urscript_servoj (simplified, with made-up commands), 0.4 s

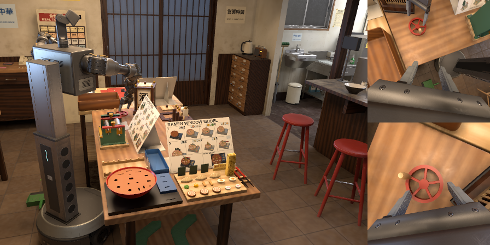R joints 76 3 -117 55 -40 15 64, 599 -7 64, 2 37 -93, 100 -7 -1, 91. L joints 107 51 -116 130 -49 -1 -89, 433 214 283, 10 -40 -91, -97 -26 0, 53. Torso joints 863. Base. Camera -1264 -1582 941, 82 44 -38, 48 -87 4
right: servoj([1.3324, 0.0460, -2.0424, 0.9595, -0.7030, 0.2547, 1.1138])
right: rq_move(43)
left: servoj([1.8646, 0.8932, -2.0300, 2.2711, -0.8513, -0.0104, -1.5507])
left: rq_move(131)
set_torso([0.863])
set_base([0.000, 0.000, 0.0000])

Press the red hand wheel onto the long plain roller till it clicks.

right: servoj([1.3105, 0.0220, -2.0478, 0.9108, -0.6909, 0.2566, 1.1062])
left: servoj([1.8641, 0.8942, -2.0301, 2.2701, -0.8506, -0.0092, -1.5526])
set_base([0.000, 0.000, -0.0003])
